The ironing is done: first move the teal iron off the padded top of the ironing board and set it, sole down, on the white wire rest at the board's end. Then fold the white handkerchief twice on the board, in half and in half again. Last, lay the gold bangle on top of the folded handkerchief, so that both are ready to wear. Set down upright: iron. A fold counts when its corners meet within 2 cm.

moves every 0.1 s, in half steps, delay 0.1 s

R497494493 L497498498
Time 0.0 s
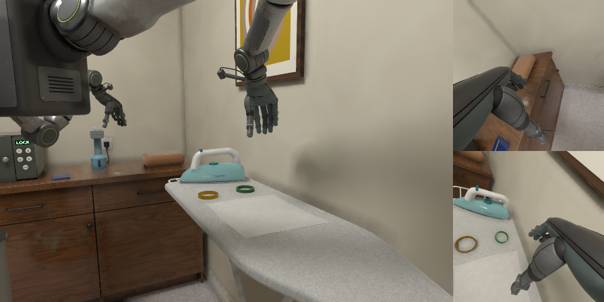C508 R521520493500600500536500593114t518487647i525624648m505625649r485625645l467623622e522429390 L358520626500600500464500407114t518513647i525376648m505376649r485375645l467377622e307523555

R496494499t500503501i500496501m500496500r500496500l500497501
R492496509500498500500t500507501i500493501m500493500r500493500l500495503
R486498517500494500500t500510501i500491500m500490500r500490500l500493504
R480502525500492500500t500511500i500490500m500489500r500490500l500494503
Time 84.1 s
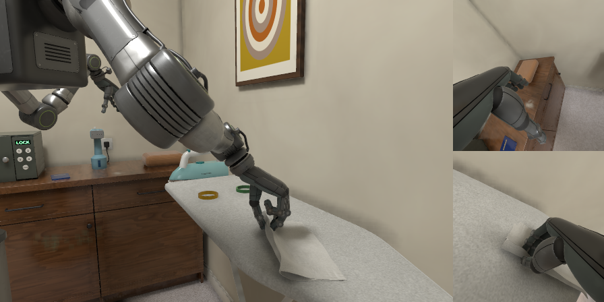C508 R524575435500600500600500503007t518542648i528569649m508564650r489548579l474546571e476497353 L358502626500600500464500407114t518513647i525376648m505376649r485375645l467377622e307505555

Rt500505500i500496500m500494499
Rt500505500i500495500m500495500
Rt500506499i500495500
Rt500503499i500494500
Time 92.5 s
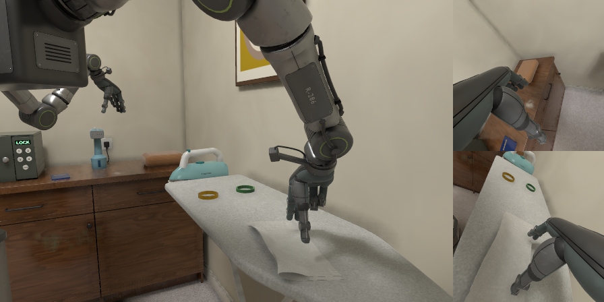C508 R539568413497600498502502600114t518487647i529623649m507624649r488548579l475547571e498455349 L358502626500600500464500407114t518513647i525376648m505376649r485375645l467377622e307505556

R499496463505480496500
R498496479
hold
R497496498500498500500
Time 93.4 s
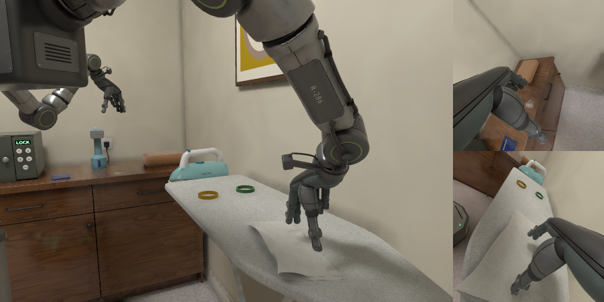C508 R539568405499600502487498599114t518487647i529623649m507624649r488548579l475547571e497455348 L358502626500600500464500407114t518513647i525376648m505376649r485375645l467377622e307505556

R493542500498500499500
R494528501
hold
R496502499
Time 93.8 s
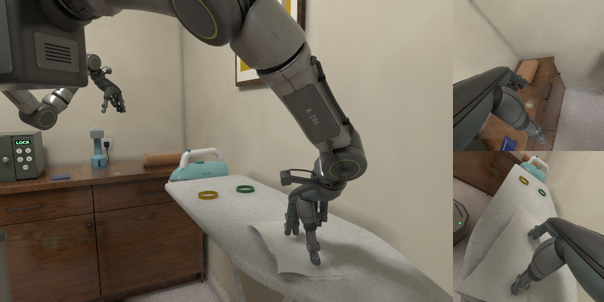C508 R538575405499600502487498599114t518487647i529623649m507624649r488548579l475547571e494464348 L358502625500600500464500407114t518513647i525376648m505376649r485375645l467377622e307505556

hold
hold
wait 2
R498502499
hold
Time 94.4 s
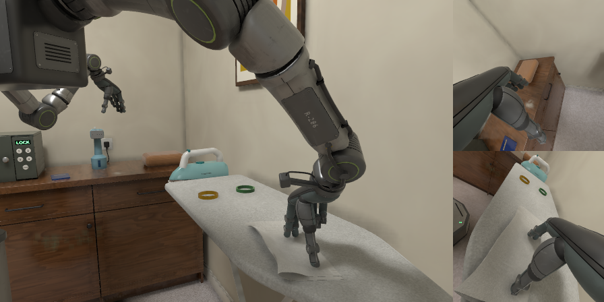C508 R538575405500600501487499599114t518487647i529623649m507624649r488548579l475547571e494464348 L358502626500600500464500407114t518513647i525376648m505376649r485375645l467377622e307505555

R497504501
R497504498
R497506498
hold
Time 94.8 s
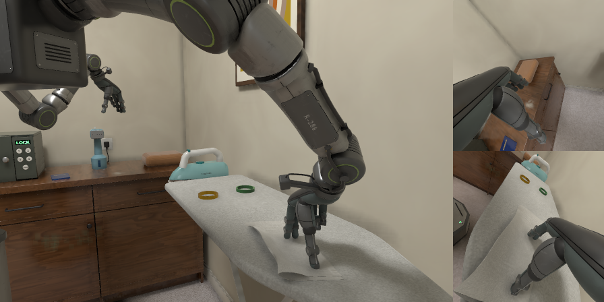C508 R538577405500600501487499599114t518487647i529623649m507625649r488548579l475547571e494465348 L358502626500600500464500407114t518513647i525376648m505376649r485375645l467377622e307505556

R498504499
R496504502500502500500t500501500
R492504504500508500500
R485502511500516500500
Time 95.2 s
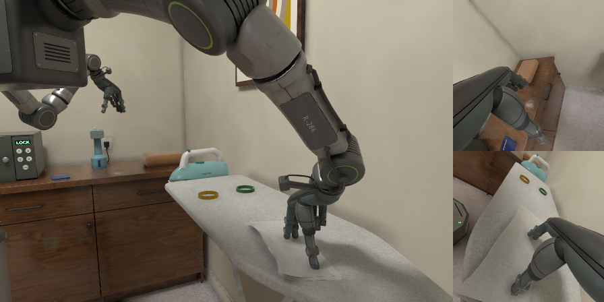C508 R538577406500600502488498599114t517486646i529623649m507624649r488548579l475547571e494466348 L358502626500600500464500407114t518513647i525376648m505376649r485375645l467377622e307505555

R477502518500528500500t502502501
R469502527498536499500m500503500
R465502529498540499500m501504500
R465502529500540500500t503503501m501505500
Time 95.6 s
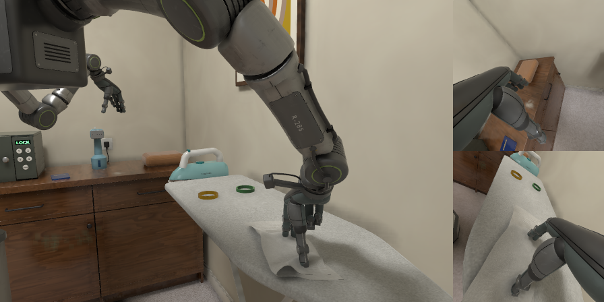C508 R535577409500600502503498600114t517486646i529623649m507622649r488548579l475547571e492464346 L358502625500600500464500407114t518513647i525376648m505376649r485375645l467377622e307505555

R469502527500536500500m501505500
R474502523499530502500m501505500
R478502521499526502500
R480502518500524500500
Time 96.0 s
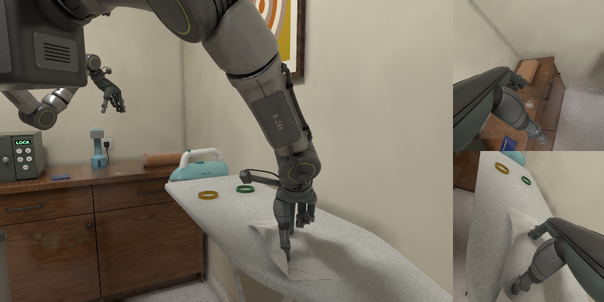C508 R530577413501600502523498597114t517487647i529623649m508624649r488548579l475547571e489463343 L358502626500600500464500407114t518513647i525376648m505376649r485375645l467377622e307505556

R481502516500522500500
R483502515500520500500
R484502513499516502500
R486502513500516500500t504501501
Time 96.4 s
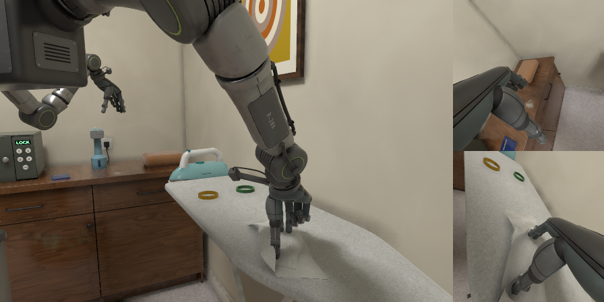C508 R528577415501600501534498594114t517488647i528623649m508625649r488548579l475547571e486464341 L358502626500600500464500407114t518513647i525376648m505376649r485375645l467377622e307505555

R486502513502514501500
R485502511502516501500
R483502515501518503500i500502499
R481502516500520500500
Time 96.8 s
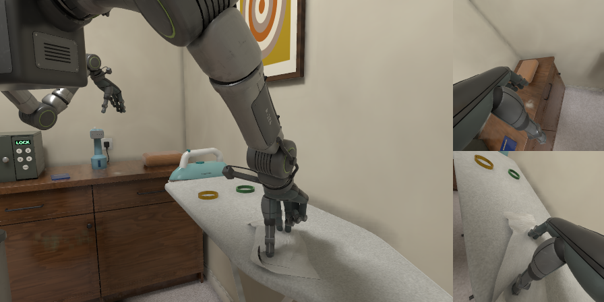C508 R526577417501600502542498591114t516487647i528623649m508626649r488548579l475547571e485465340 L358502626500600500464500407114t518513647i525376648m505376649r485375645l467377622e307505556

R480502518500522500500t505501501
R479502520500522500500i500505498
R478502521500526500500i500506498m501501501
R474502523500530500500t506501501i500507498m501500501
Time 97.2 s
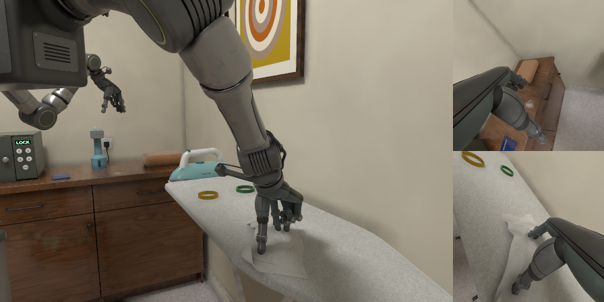C508 R524577420501600501552498585114t517488647i528621650m507626649r488548579l475547571e483467339 L358502625500600500464500407114t518513647i525376648m505376649r485375645l467377622e307505555

R471502528500534500500
R468500529502536501500t506500500i501505498
R471500528502534501500i501503499m502499500
R472502527502534501500
